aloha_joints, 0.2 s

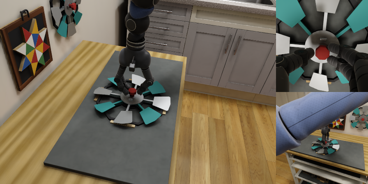R joints -10 113 -3 121 -68 12 157, 518 -614 75, -1 -1 -100, 84 -54 0, 28, tips 0 -28 176, 15 22 178, -15 22 178. Torso joints 577. Base. Camera 804 35 609, -34 -72 -61, -92 38 7
[-0.173, 1.970, -0.048, 2.110, -1.181, 0.211, 2.747, 0.18, 0.000, -0.028, 0.176, 0.015, 0.022, 0.178, -0.015, 0.022, 0.178, 0.577, 0.000, 0.000, 0.000]

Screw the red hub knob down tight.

[-0.170, 1.985, -0.063, 2.114, -1.160, 0.214, 2.472, 0.21, 0.000, -0.030, 0.176, 0.015, 0.025, 0.178, -0.015, 0.025, 0.178, 0.577, 0.000, 0.000, 0.000]
